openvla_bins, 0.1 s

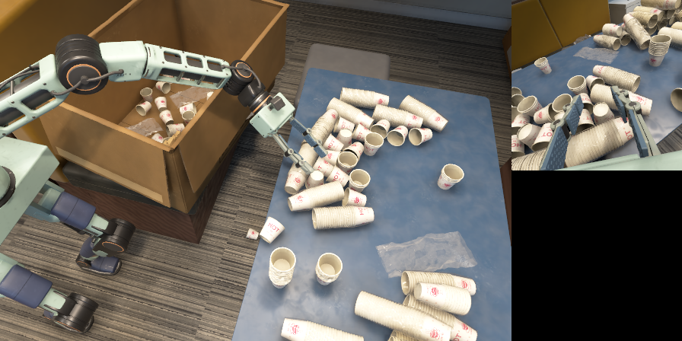R 147 -32 932, 69 71 10, -60 65 -47, 56. Camera 1603, 0 -58 -82

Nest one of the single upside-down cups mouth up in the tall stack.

129 129 130 128 128 128 82
